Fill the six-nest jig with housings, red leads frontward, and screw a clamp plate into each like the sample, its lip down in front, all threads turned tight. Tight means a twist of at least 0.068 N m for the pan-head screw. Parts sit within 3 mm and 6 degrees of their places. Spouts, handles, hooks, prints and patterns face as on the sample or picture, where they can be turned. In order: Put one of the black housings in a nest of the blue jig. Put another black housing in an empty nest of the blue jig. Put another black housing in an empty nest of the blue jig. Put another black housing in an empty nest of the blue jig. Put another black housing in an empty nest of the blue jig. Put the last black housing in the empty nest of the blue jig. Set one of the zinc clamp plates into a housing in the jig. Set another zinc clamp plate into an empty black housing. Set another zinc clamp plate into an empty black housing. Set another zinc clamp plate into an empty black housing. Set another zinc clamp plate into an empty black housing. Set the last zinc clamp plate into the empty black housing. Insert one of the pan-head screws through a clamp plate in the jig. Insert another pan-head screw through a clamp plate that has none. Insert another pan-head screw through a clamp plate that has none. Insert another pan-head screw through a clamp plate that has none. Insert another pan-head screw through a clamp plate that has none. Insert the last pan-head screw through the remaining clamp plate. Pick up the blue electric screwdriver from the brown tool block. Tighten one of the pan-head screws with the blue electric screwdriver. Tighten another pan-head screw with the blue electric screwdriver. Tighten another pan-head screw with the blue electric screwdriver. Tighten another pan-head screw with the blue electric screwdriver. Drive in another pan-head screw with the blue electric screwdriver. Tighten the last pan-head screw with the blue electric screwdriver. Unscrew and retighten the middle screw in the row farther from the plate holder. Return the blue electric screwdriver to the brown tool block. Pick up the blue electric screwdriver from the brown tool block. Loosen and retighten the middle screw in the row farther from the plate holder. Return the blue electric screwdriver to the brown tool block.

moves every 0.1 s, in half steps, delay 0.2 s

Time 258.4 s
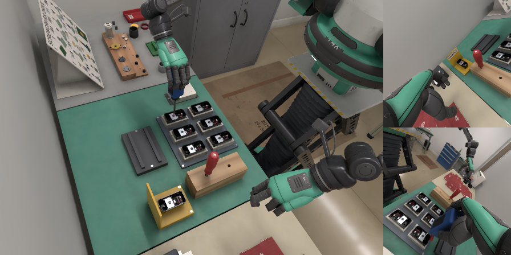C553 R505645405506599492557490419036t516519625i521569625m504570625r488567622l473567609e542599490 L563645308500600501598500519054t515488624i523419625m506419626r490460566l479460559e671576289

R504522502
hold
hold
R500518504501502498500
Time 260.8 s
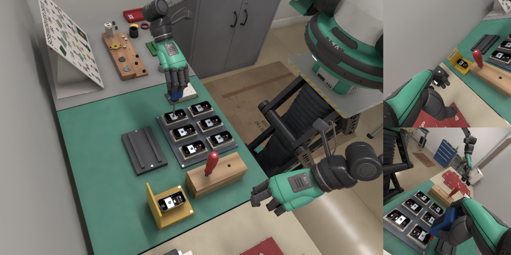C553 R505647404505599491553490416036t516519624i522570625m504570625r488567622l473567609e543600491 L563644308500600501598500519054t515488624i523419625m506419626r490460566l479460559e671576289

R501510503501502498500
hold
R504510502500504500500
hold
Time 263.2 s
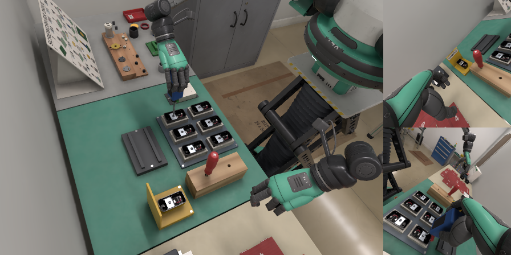C553 R505647404505600492550490414036t513519624i520570625m504571625r487569622l473567609e544600493 L563644308500600501598500519054t515488624i523419625m506419626r490460566l479460559e671576289

R502500501500474500500
R503498499500466500500
R504498502500464500500
R504498506497468501500i500477493
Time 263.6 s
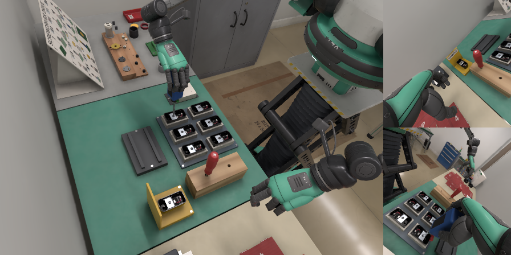C553 R505647404506600492560490421036t516519624i520570625m504571625r487568622l473567609e542601490 L563644308500600501598500519054t515488624i523419625m506419626r490460566l479460559e671576289

R505496504497476501500
R504490502500484500500
R504484500502488501500
R504488502t501542483i500476492
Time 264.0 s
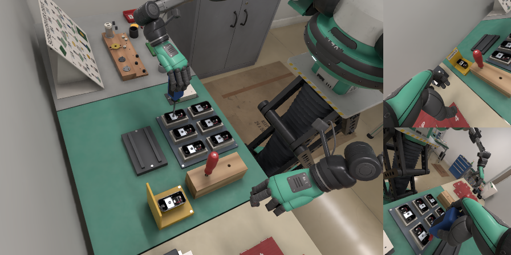C553 R505647405508599493575490435036t519520624i521571625m504570625r487566621l473567609e540601483 L563644308500600501598500519054t515488624i523419625m506419626r490460566l479460559e671576289

R502494501500498500500
hold
hold
R505490503t500543483i498476492
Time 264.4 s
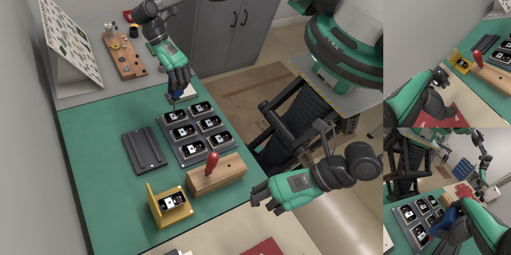C553 R505645404508599494578490438036t519520624i522571625m504570625r487566621l473567609e539600481 L563644308500600501598500519054t515488624i523419625m506419626r490460566l479460559e671576289

R511482505499502502500
R523480511499508502500
R535484519500514500500
R553490528500520500500e517494546
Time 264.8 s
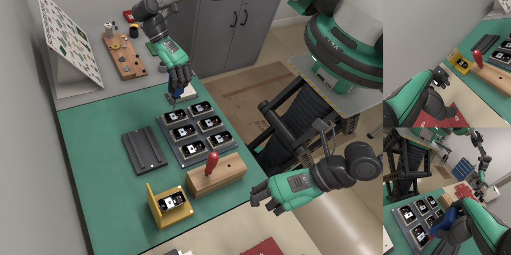C553 R506643405507600494577490438036t518520624i520571625m504570625r487567621l473567609e539600482 L563644308500600501598500519054t515488624i523419625m506419626r490460566l479460559e671576289

R568498533500526500500e529490563
R575502539500530500500t500542483e537486569
R575500537500530500500
R569504532500524500500
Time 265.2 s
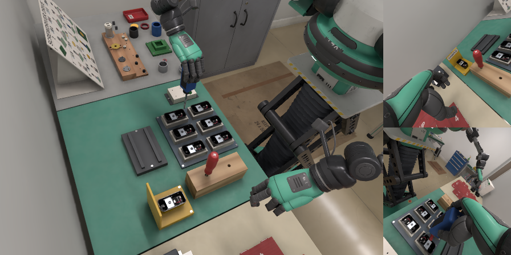C553 R517641410506600493566491426036t518520624i520571625m504570625r487567621l473567609e545598496 L563644308500600501598500519054t515488624i523419625m506419626r490460566l479460559e671576289

R551506527498518499500
R529510518498512499500
R514512509
R507510504t499542483
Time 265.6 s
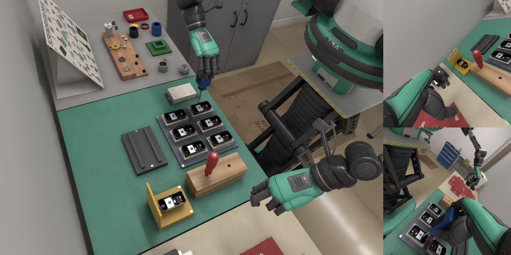C553 R529642417505600492553491416036t517520624i520571625m504571625r487567621l473567609e555591511 L563644308500600501598500519054t515488624i523419625m506419626r490460566l479460559e671576289

hold
hold
hold
hold
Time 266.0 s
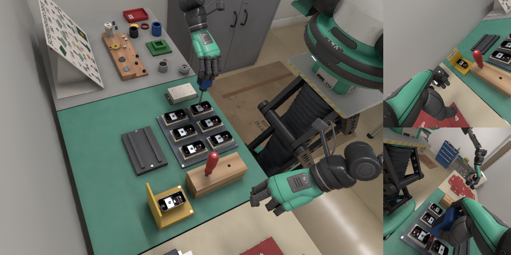C553 R530644417505600492552491415036t515520624i520571625m504571625r487568622l473567609e557590513 L563644308500600501598500519054t515488624i523419625m506419626r490460566l479460559e671576289

hold
R502500501
hold
hold
hold
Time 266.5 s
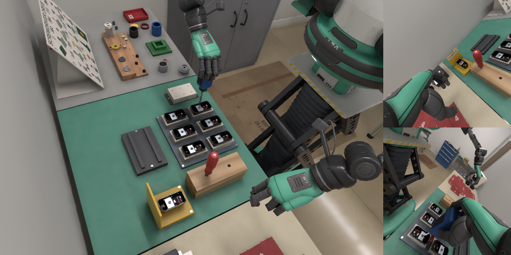C553 R530644417505600492552491415036t515520624i520571625m504571625r487568622l473567609e556591513 L563644308500600501598500519054t515488624i523419625m506419626r490460566l479460559e671576289

R505502503
R508508502
R509514500
R506516501
R504518502
R503522504
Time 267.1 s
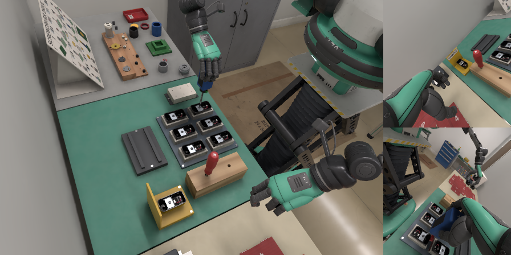C553 R531646417505600492552491415036t515520624i520571625m504571625r487568622l473567609e557591513 L563644308500600501598500519054t515488624i523419625m506419626r490460566l479460559e671576289

hold
R500518504501502498500t505542483i500477493
R500516504
R504514506500502500500
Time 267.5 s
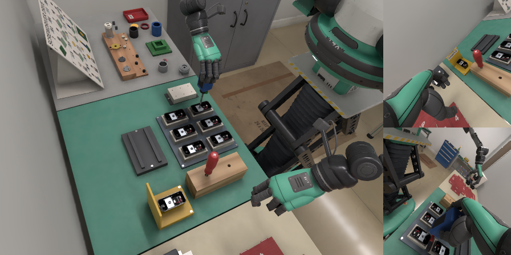C553 R531647416504600491552491415036t514520624i520571625m504572625r487569622l473567609e557591513 L563644308499600501598500519054t515488624i523419625m506419626r490460566l479460559e671576289

R505514504500502500500
hold
R503514504501502498500
hold
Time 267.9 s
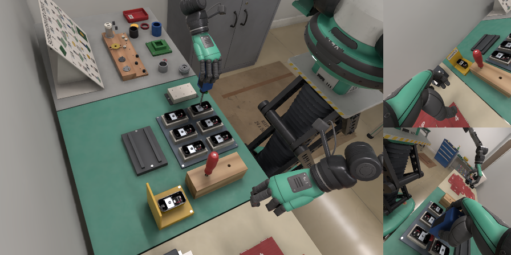C553 R531647417504600491551491415036t516520624i521571625m504571625r487568622l473567609e557591513 L563644308500600501598500519054t515488624i523419625m506419626r490460566l479460559e670576289

R501512503501502498500
hold
R505514504500502500500
hold
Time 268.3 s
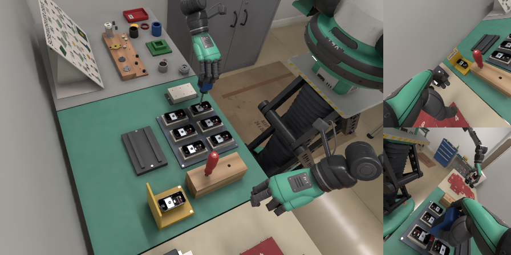C553 R531647416504600492550491414036t516520624i521571625m504571625r487568622l473567609e557591513 L563644308500600501598500519054t515488624i523419625m506419626r490460566l479460559e671576289

R505514504500502500500t502542483
hold
R503514504501502498500
R503514504501504498500
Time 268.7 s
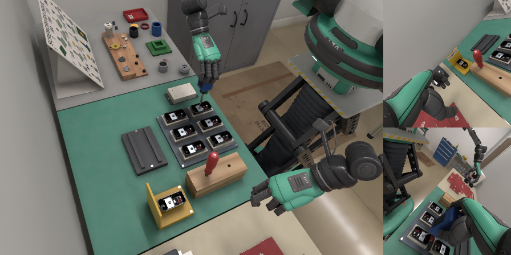C553 R531647416504600491549491413036t516520624i521571625m504571625r487568622l473567609e557591514 L563644308500600501598500519054t515488624i523419625m506419626r490460566l479460559e671576289

hold
R503512504
hold
hold
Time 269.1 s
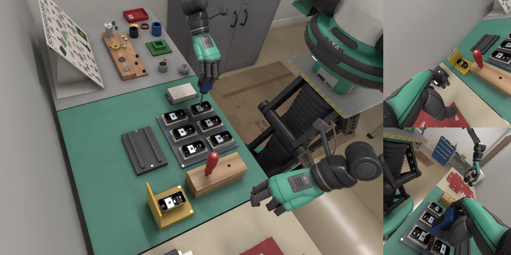C553 R531647416504600492547491412036t516520624i521571625m504571625r487568622l473567609e557591514 L563644308500600501598500519054t515488624i523419625m506419626r490460566l479460559e671576289

hold
hold
hold
R503510504t501542483i499476492
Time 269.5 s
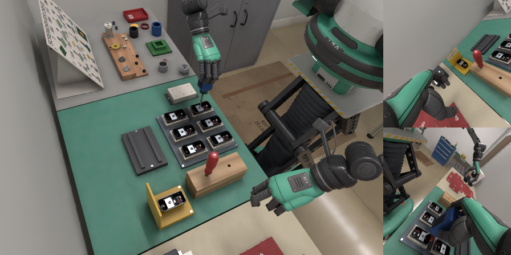C553 R531647416504600492547491412036t516520624i521571625m504571625r487568622l473567609e557591514 L563644308500600501598500519054t515488624i523419625m506419626r490460566l479460559e671576289

R503510504500502500500
R503508504
R505508504500502500500
hold
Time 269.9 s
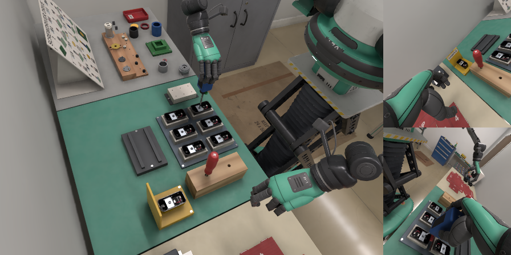C553 R531647416504600492547491412036t515520624i521571625m504571625r487568622l473567609e558591514 L563644308500600501598500519054t515488624i523419625m506419626r490460566l479460559e671576289

R503510504500502500500
hold
R503508504500502500500
hold
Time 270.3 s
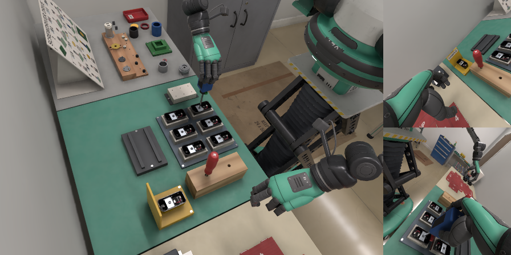C553 R531647416503600492546491411036t515520624i521571625m504571625r487568622l473567609e558590514 L563644308500600501598500519054t515488624i523419625m506419626r490460566l479460559e671576289

R504508502500502500500
hold
R501508503501504498500
hold
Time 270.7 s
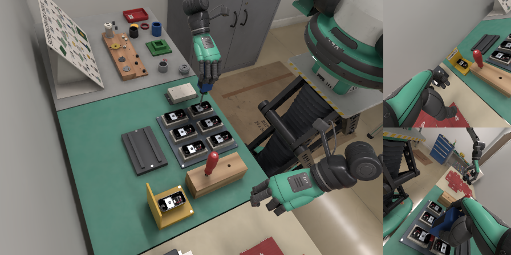C553 R531647416503600492545491411036t514520624i521571625m504572625r487568622l473567609e558590514 L563644308500600501598500519054t515488624i523419625m506419626r490460566l479460559e671576289

hold
R505508503500502500500
hold
hold
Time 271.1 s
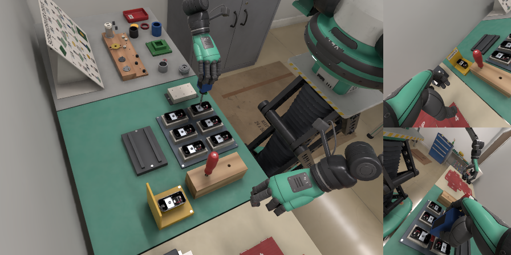C553 R531647416504600492543491410036t512520624i521570625m504572625r487570622l473567609e558590514 L563644308500600501598500519054t515488624i523419625m506419626r490460566l479460559e671576289

R503508504t508542484i499479494
R504500502500500500500
Rt511543484
hold
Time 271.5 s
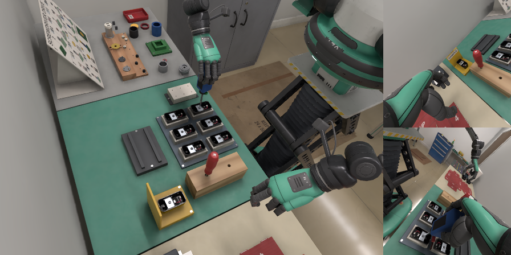C553 R531647416503600492543491410036t508520623i522569625m505572625r487571622l473567609e558590515 L563644308500600501598500519054t515488624i523419625m506419626r490460566l479460559e671576289

L504500502
Rt511543483i498479493
hold
R502500501500494500500
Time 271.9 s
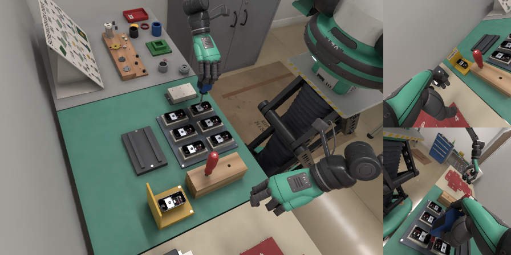C553 R531647416503600492543491410036t510520624i522569625m505572626r487570622l473567609e558590514 L563644308500600501598500519054t515488624i523419625m506419626r490460566l479460559e671576289

R501500503500478500500
R501500503500466500500
R503500504500464500500
R505498504499468502500
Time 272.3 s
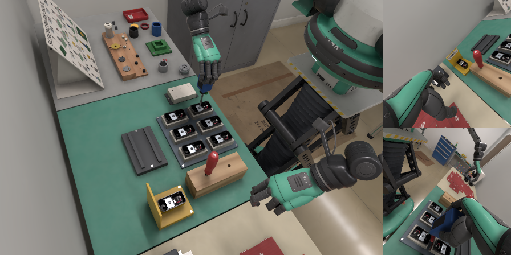C553 R531647416504600493550491414036t514519624i521570625m504571625r487569622l473567609e557592513 L563644308500600501598500519054t515488624i523419625m506419626r490460566l479460559e671576289

R505496504499474502500i499476492m500489496
R501492503500482500500
R501486503500488500500
R502486501500492500500t501543483
